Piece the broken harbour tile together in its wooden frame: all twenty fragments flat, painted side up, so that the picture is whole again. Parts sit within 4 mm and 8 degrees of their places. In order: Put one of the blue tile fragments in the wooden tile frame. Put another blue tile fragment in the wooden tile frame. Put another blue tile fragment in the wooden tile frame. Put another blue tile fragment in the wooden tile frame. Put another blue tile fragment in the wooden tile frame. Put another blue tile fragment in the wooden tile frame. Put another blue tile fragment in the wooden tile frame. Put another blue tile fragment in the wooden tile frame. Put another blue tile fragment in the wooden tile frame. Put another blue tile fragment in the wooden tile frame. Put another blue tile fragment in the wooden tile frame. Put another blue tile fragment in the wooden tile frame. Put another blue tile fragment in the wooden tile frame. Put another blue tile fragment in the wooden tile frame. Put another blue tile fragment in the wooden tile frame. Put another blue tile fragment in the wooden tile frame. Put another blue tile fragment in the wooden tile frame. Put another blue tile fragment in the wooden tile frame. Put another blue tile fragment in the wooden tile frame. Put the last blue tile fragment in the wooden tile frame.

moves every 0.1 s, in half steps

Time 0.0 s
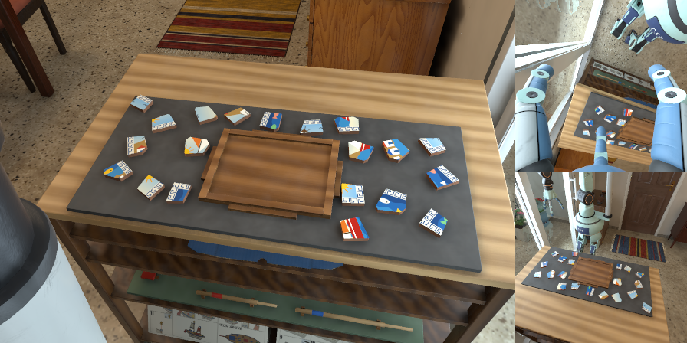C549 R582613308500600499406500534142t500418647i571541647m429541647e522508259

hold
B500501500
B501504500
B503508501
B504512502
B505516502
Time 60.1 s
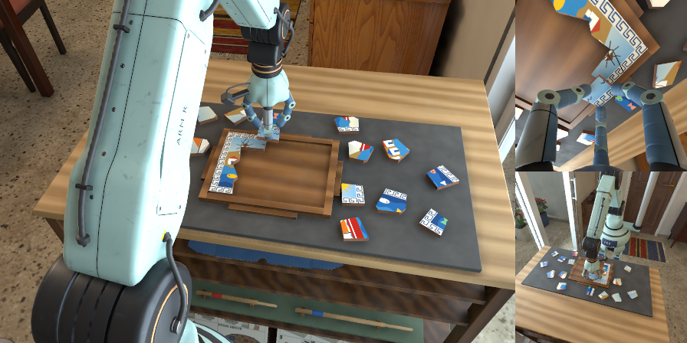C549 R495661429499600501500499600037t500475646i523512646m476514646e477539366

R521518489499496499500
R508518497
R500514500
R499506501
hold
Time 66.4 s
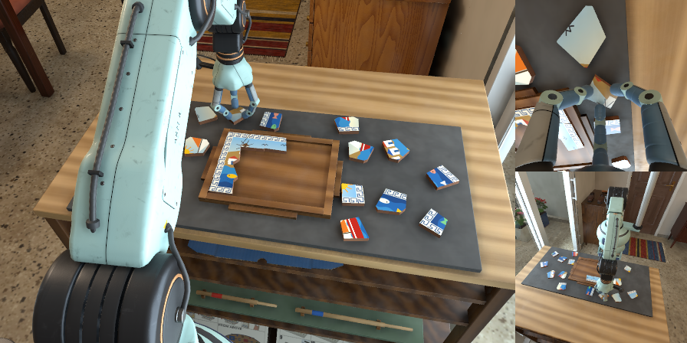C549 R474670454500600500580500560031t500478645i522511646m479510646e467558382

R501484499500498500500
R501476493500486500500
R504470484500472500500
R508466471500452500500
R512466461500432500500t500502499i493497497m508498497
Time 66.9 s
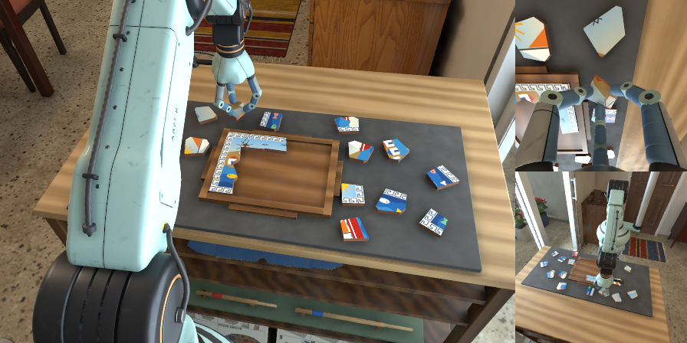C549 R476662450500600500560500580031t500478645i522511646m479510646e468552378

R514478453499412499500t500503499i492497497m509497497
R514494447499402499500t500504498i490496496m510496496
R514500444500400500500t500505498m511496496
R515500443500398500500
R517500444499396499500
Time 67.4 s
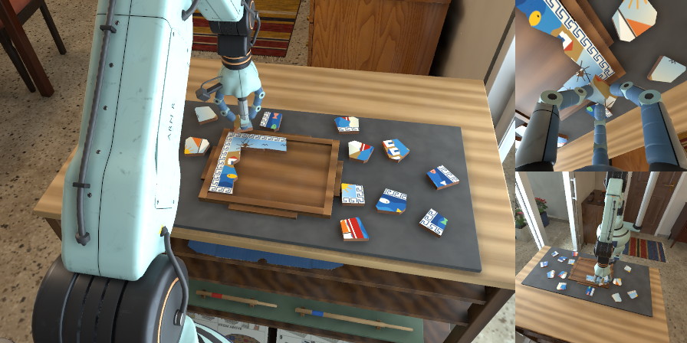C549 R480660435500600501473499596030t500478645i522511646m479510646e469541370

R517500444499396499500
R515500443499398499500
R514500444499402499500
R511500453497412500500
R512502461497426500500
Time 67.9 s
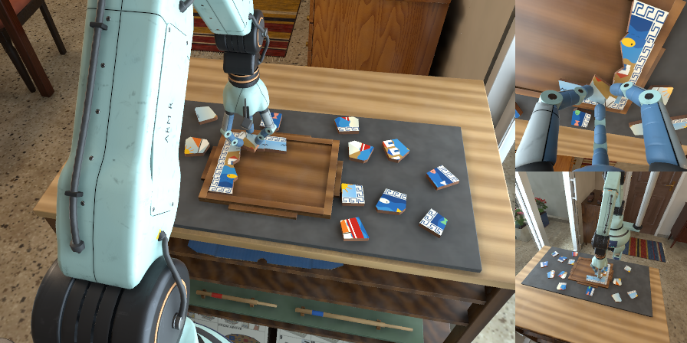C549 R484660421500600500408500540030t500478645i522511646m479510646e471534363

R508508474499452499500
R505516486500472500500
R501520493t500503499i492497497m509497497
R501518499500496500500t500502499i493498498m507498497
hold
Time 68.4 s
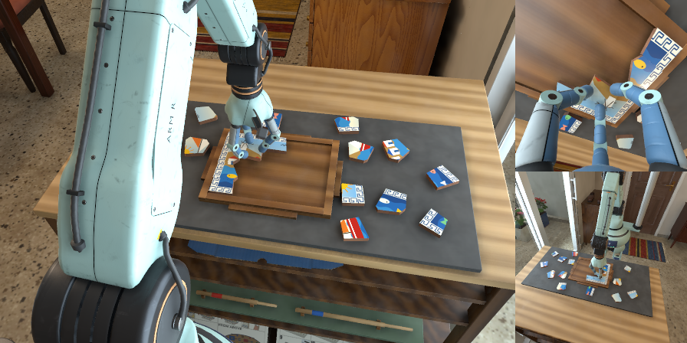C549 R485665418500600500402500521030t500478645i522511646m479510646e472534363

hold
hold
hold
R499502501t500501500i494498498m506498498
R497506503i495499498m506499498
R500512503m505499498
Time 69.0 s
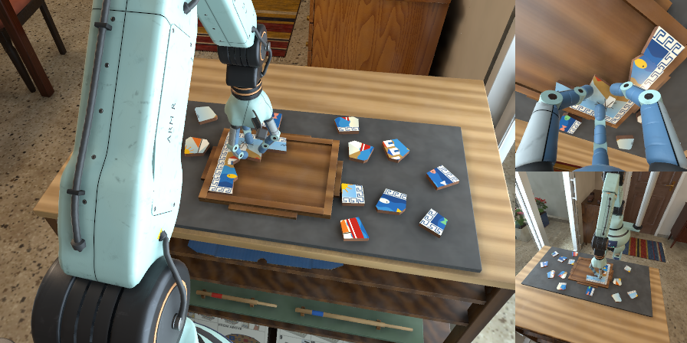C549 R484665419500600500402500521031t500478646i522511646m479510646e472535364

R501514501t500500499
R499512501i496499499
R497508503500498500500
R497504503
Ri495499498
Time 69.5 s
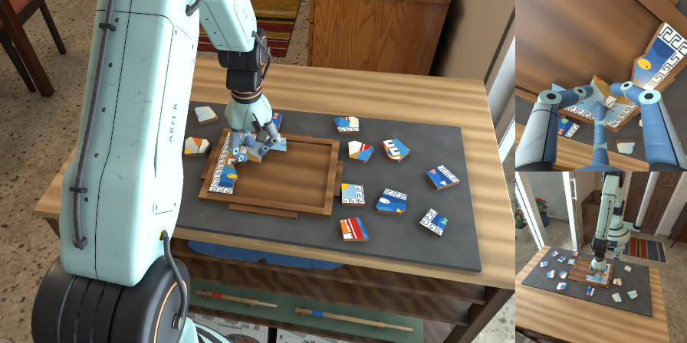C549 R484668419500600500402500521030t500478645i522511646m479509646e472537366

Rt500501500i494498498m506499498
hold
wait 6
R500498500t500496501i497501499m502501499
Rt500489502i505505500m494506501
R500496500t500483502i511508500m487510501
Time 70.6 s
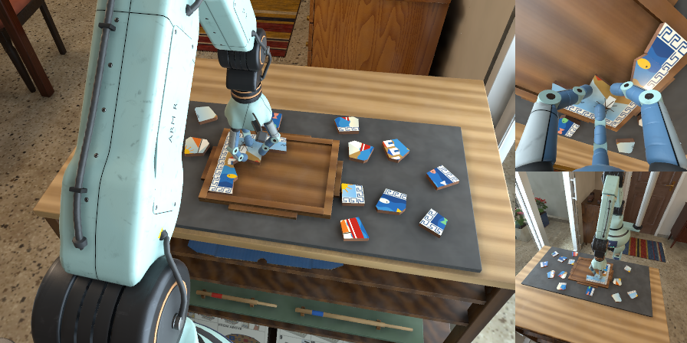C549 R484668419500600500402500521034t500474646i522512646m479511646e472537365

R500486500t500486501i512508501m487509501
R499478501
R489470514500502500500
R476468532500506500500i501501500
R457480558500510500500
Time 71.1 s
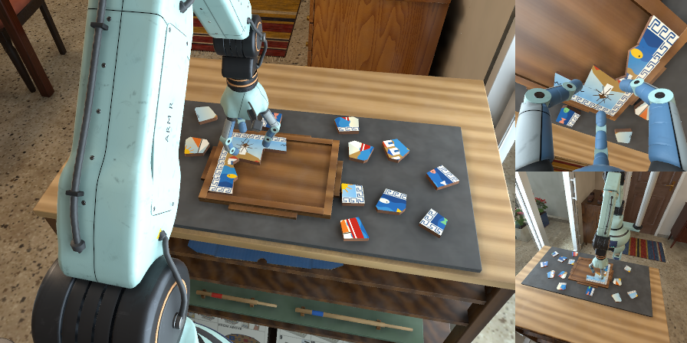C549 R482661423500600500403500523063t500461647i534520647m466520647e470535364

R440492581500514500500
R427500601500518500500
R419502610500522500500
R427508599500518500500
R440516581501514501500
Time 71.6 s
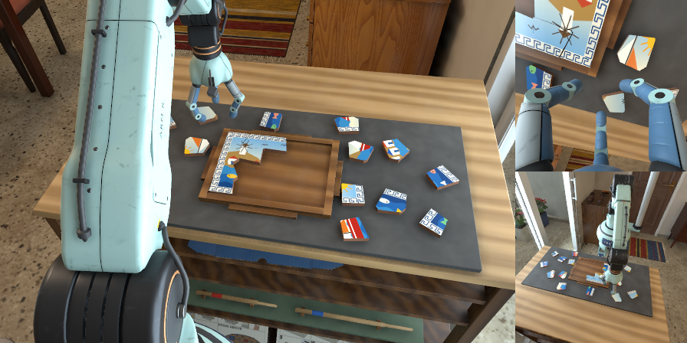C549 R462661448501600499408502538063t500461647i534520647m466520647e461548377

R459524555501510501500
R477532533501506501500
R491532516
R497530503
R500524500503500500500
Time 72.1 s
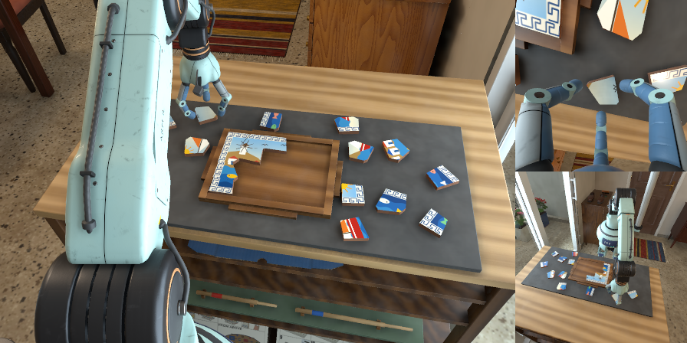C549 R456669456500600499410501543063t500461647i534520647m466520647e458559383

R501520499
R500510500
R500504500
hold
hold
Rt500505500i496497500m504497500
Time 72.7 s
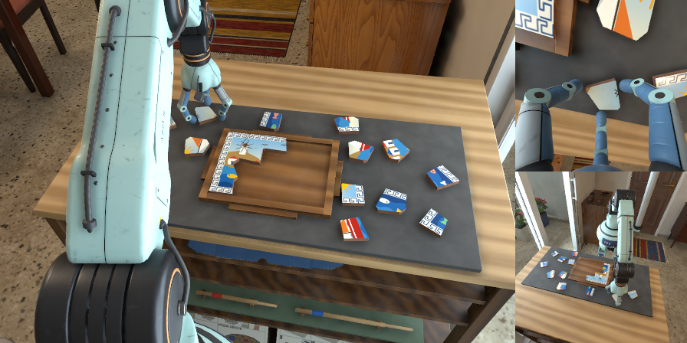C549 R456671456501600500410501543063t500461647i534520647m466520647e458560384

hold
Rt500505500i495497500m504497500
Rt500505500i495497500m504498500
Rt500505500i495497500m501500500
Rt500505500i500500499
Rt500502499i496498499m504498499
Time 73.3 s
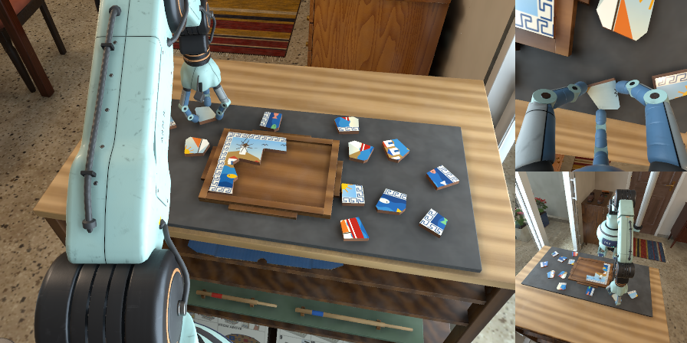C549 R456671456501600500410501543051t500469647i529517647m469518647e458560384

Rt500505498i492495497m509495497
Ri491495497
R500500500
Rt500504499
R501502499t500504499i493496498m506497499
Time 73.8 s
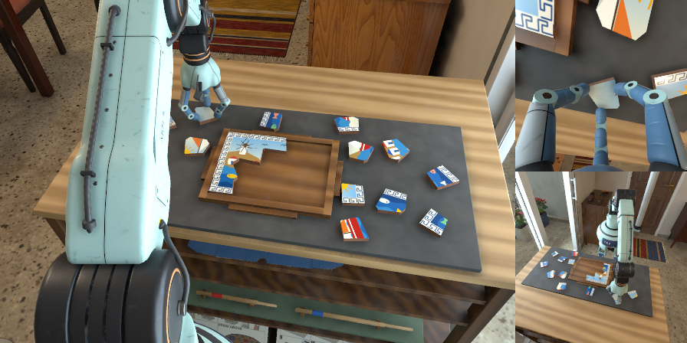C549 R456671456500600500410500543042t500473645i525515645m474515645e458559384

R501500499t500504499i492495498m507496498
Rt500504499i491495498m508496498
R500498500i491495497m509495497
hold
R501496501
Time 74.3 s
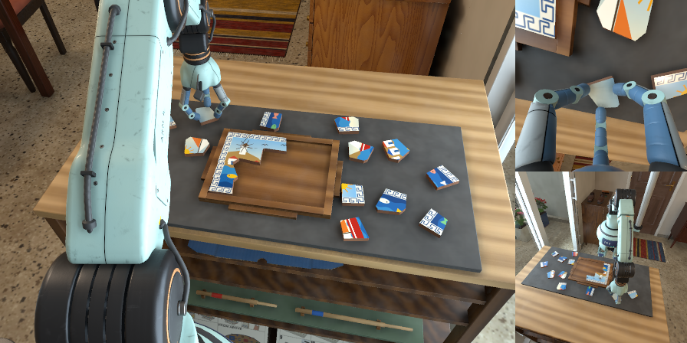C549 R456671456500600500410501543040t500473646i524514646m475514645e458559383

Rt500505498
R500494500
R499490499
R501484499500502500500
R507476493500512500500
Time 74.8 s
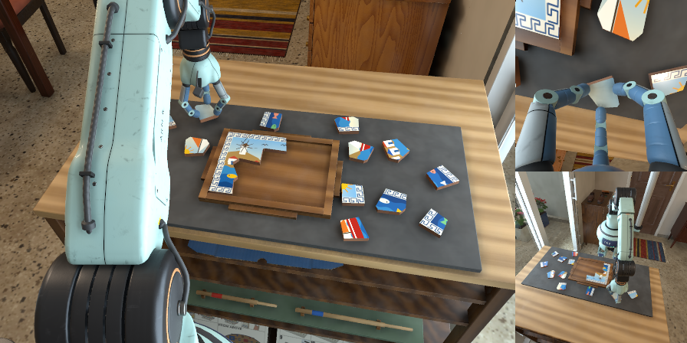C549 R456668456501600500410501544040t500473645i525514646m475514645e458558383

R516470482500526500500
R530464468500546500500
R540466455500564500500
R551480446499580501500
R557494439499590501500
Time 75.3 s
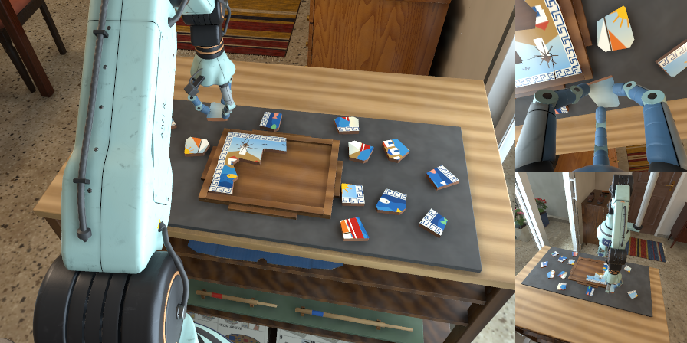C549 R467661445500600500448500585040t500473645i524514646m475514645e463547375

R562500434500594500500
R560500433499596499500
R559498434497596500500
R559500437499594501500
R562500434500596500500
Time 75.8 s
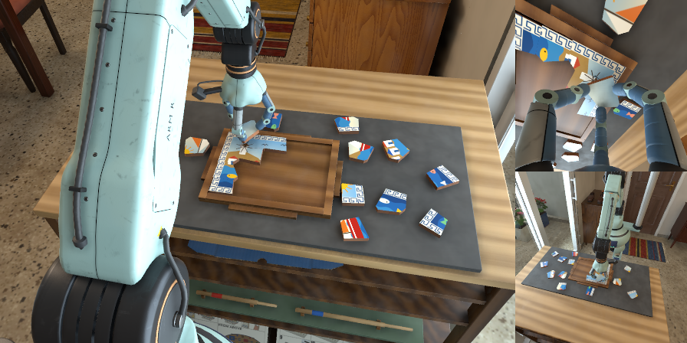C549 R483661427500600500535500594040t500473645i524514646m475514645e471537366

R557500436499592499500
R549500445499580499500
R540502455500566500500
R529508469500544500500
R516516482499526499500
